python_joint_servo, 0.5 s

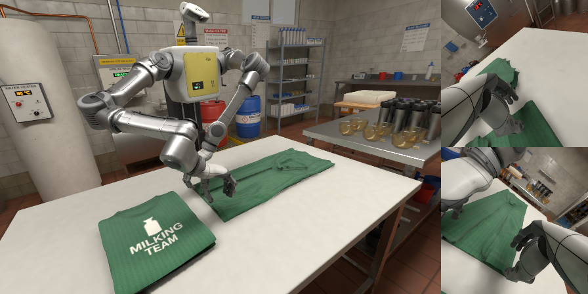R joints 35 64 -46 93 105 -56 -61, 588 -340 907, 1 7 -100, 20 98 7, 46, tips 13 20 135, 25 82 136, 6 82 136, -11 82 131. L joints 93 -7 -121 82 64 -7 33, 409 -303 868, 0 2 -100, 20 98 2, 45, tips 14 -20 134, 25 -81 135, 7 -81 135, -11 -82 131. Torso joints 846. Base. Camera 1027 -695 1308, -70 61 -37, 67 74 -7
right.servo_j([0.603, 1.110, -0.796, 1.626, 1.841, -0.981, -1.068])
right.gripper.move(0.046)
right.move_thumb(0.013, 0.020, 0.135)
right.move_index(0.025, 0.082, 0.136)
right.move_middle(0.006, 0.082, 0.136)
right.move_ring(-0.011, 0.082, 0.131)
left.servo_j([1.617, -0.125, -2.115, 1.429, 1.115, -0.123, 0.568])
left.gripper.move(0.045)
left.move_thumb(0.014, -0.020, 0.134)
left.move_index(0.025, -0.081, 0.135)
left.move_middle(0.007, -0.081, 0.135)
left.move_ring(-0.011, -0.082, 0.131)
torso.move(0.846)
base.move(0.000, 0.000, 0.000)

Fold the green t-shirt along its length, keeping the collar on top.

right.servo_j([0.601, 1.112, -0.795, 1.628, 1.841, -0.980, -1.068])
right.move_ring(-0.011, 0.083, 0.131)
left.servo_j([1.361, -0.043, -1.802, 1.446, 1.197, -0.481, 0.164])
left.move_thumb(0.013, -0.020, 0.134)
